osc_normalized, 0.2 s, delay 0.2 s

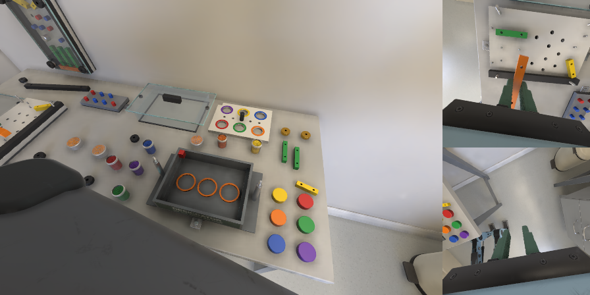R 373 -366 183, 0 0 -100, 0 -100 0, 26. L 263 704 93, 0 0 -100, 100 4 0, 15. Base. Camera 209 30 429, 55 24 -80, 40 -91 0

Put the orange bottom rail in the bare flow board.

[0.000, 0.000, 0.000, 0.000, 0.000, 0.000, 0.53, -0.157, 0.114, -0.084, 0.008, 0.002, 0.069, 0.83, 0.000, 0.000, 0.000]
